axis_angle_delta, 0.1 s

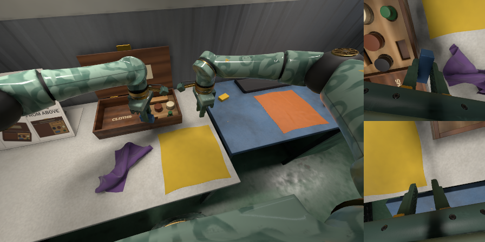R 514 -177 911, -1 0 -100, 100 4 -1, 28. L 528 51 919, 0 0 -100, -92 39 0, 22. Base. Head -12 52. Camera 146 -16 1349, 60 -13 -79, -21 -98 0

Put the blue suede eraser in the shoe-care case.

right position: 0.0 0.0 0.0
left position: 2.5 -0.4 0.0; rotation: -0.01 -0.05 1.00 9.6; gripper: 0.0
base: 0.0 0.0 0.0
head: 0.1 0.0
